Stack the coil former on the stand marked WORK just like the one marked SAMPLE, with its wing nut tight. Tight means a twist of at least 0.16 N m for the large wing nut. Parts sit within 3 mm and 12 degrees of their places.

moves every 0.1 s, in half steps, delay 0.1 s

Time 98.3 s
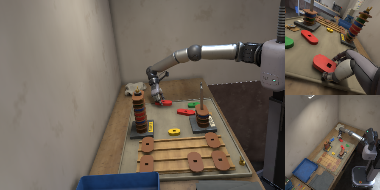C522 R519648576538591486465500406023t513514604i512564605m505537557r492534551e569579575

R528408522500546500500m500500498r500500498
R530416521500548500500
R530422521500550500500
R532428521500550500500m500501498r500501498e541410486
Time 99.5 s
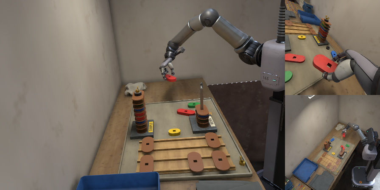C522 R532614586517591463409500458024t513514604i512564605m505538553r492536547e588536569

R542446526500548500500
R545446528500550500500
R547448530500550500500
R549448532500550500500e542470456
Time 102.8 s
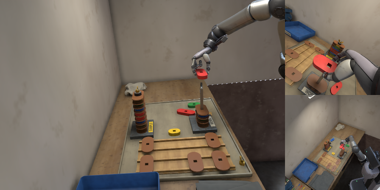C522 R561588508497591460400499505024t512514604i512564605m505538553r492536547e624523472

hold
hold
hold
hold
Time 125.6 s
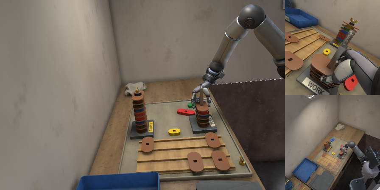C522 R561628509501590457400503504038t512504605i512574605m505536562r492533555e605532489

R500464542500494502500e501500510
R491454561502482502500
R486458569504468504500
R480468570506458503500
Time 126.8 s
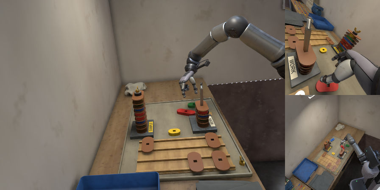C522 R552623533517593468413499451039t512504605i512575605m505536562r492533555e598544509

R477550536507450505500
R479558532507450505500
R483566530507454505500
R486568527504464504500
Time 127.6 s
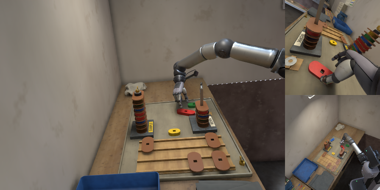C522 R545641544524595483442500418039t512504605i512575605m505536562r492533555e593568524

hold
hold
hold
R502518498t500503500i500496500
R502540498
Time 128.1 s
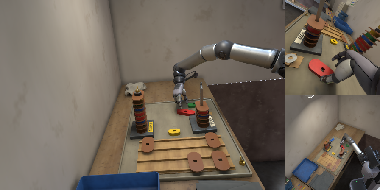C522 R545642544524596483443500418039t512504605i512575605m505536562r492533555e593569525

R502554498t500503500i500496500
R502556500t500503500i500497500
R502538500t500503500
Ri501496500
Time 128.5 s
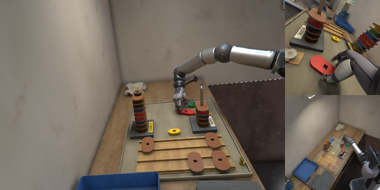C522 R545649544524596483443500418034t512507605i512570605m505536562r492533555e593574527

R502506498i501500500
Ri500501500
R502500498
hold
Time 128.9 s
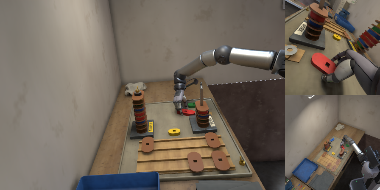C522 R545652544524596483443500418031t512509605i513569605m505536562r492533555e593576528

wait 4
R504498496
hold
R504498496500498500500
R502498498
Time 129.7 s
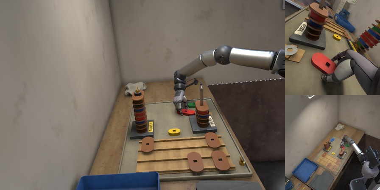C522 R545652544524596483443500418031t512509605i513569605m505536562r492533555e593576528

hold
hold
hold
Rt500504500i500495500
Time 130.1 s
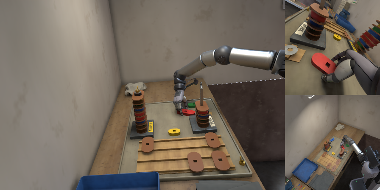C522 R545652544524596483443500418031t512509605i513569605m505536562r492533555e593576528

hold
Rt500505500i500495500
Rt500504500i500495500
Rt500501500i500498500
Rt501505499i501494499m500500499
Rt501510498i501490498m500500497r500500498
Rt501512498i501489498
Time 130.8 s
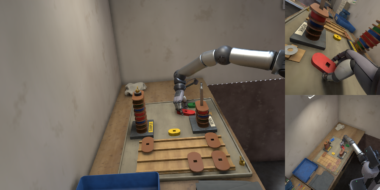C522 R545652544524596483443500418025t512513605i513564605m505536561r492533555e593576528

R500482496t501513498i501488498m500500497r500500497
R493458495500502500500m500500497
R487426491500508500500r500500498
R483396487500518500500m500500497r500500498
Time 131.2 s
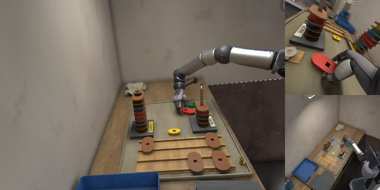C522 R545649544524596483443500418024t513514604i513563605m505537557r492533552e593575527

R483376485500530500500e500414456
R483364485500540500500m500500498r500500498
R487364485500546500500m500500498r500501498
R490366483500548500500
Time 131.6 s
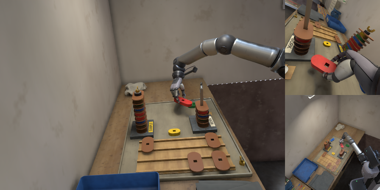C522 R542630542521596480431500428024t513514604i513563605m505537555r492534550e593563521

R496372480500548500500
R502376476500548500500m500501499r500501499e528412435
R512382473500548500500e534416427
R519386468500548500500e539418418
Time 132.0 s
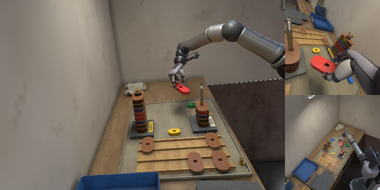C522 R540611539515596475414500448024t513514604i513563605m505537553r492535548e597547512

R531392461500548500500e546422412
R544396454500548500500r500501499e553426401
R559410441500548500500e562432386
R572426425500548500500e571440371
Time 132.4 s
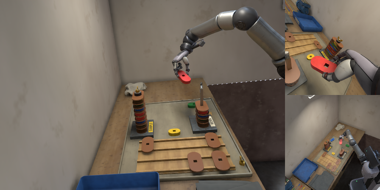C522 R545594533508596472404500473024t513514604i513563605m505538553r492536547e604534498

R576458411500546500500e572456363
R576494401500544500500e570476361
R566524406500536500500e558494378
R549542421500524500500e542504408
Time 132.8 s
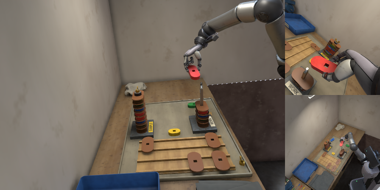C522 R556588519500596471400500498024t513514604i513563605m505538553r492536547e615526477

R533540445
hold
R509512487500502498500
hold
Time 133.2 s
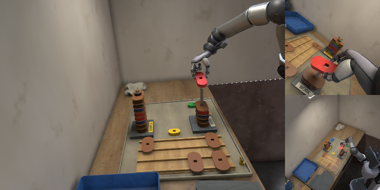C522 R561593511498596471400500505024t513514604i513563605m505538553r492536547e621526465

hold
hold
R502498498
R502496498496500500500
R502496500490500501500
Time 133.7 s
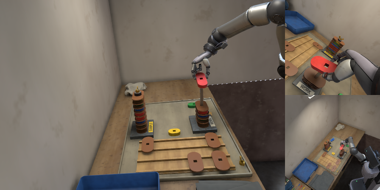C522 R561594510499596471400500506024t513514604i513563605m505538553r492536547e621527465

R502494502480500502500
R503494506470500503500
R503494508464502503500
R503494506466502503500
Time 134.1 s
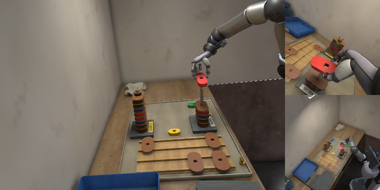C522 R561593510498592461400500506024t513514604i513563605m505538553r492536547e620525469

R502498504472502502500
R502506502
R502512500
R502518498e489504509
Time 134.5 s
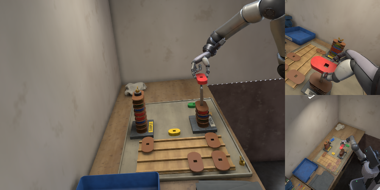C522 R561593511496585448400500507024t513514604i513563605m505538553r492536547e620523477

R502520498e487506507
R502520498e486506505
R502516498e491504507
Re494504505
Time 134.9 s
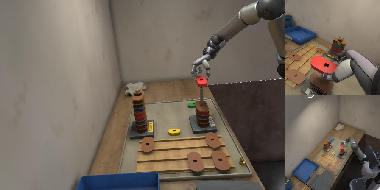C522 R561596511496585447400500507024t513514604i513563605m505538553r492536547e618524478

hold
R502500500
hold
Rt500512498
hold
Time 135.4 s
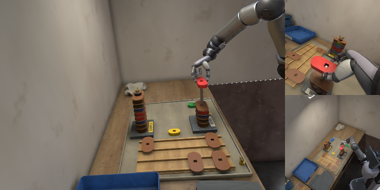C522 R561597511496585447400500507024t513514604i513563605m505538553r492536547e618524479

hold
R502512498
R502524498
R502536498
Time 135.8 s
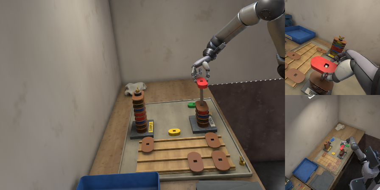C522 R561598511496585448400500507024t512514604i513563605m505538553r492536547e618524479

R500544498
R500564498e468516527
R502586498e457524538
R502598498e450532545
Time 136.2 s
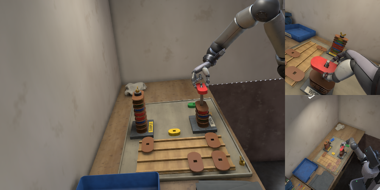C522 R561606511496585447400500507024t512514604i513563605m505538553r492536547e615526482

R502598500500500502500e450534547
R502578500
R502556498
R502530498
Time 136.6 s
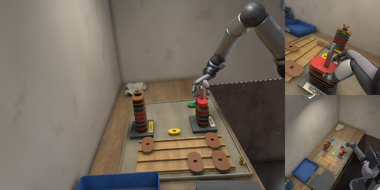C522 R561621511496585447400499507024t512514604i513563605m505538553r492536547e607530488

hold
hold
hold
hold
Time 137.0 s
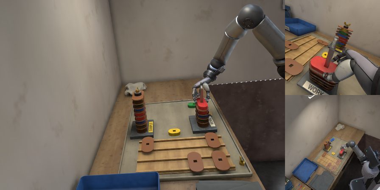C522 R561623511496585447400499507024t512514604i513563605m505538553r492536547e605532490

Rt501509499i501491499
R502496498t500503500i500497500
Rt500499500i500501500
R502490500t500498500i500502500
R503472508t500497500i500503500
R504444518t500496500i500504500
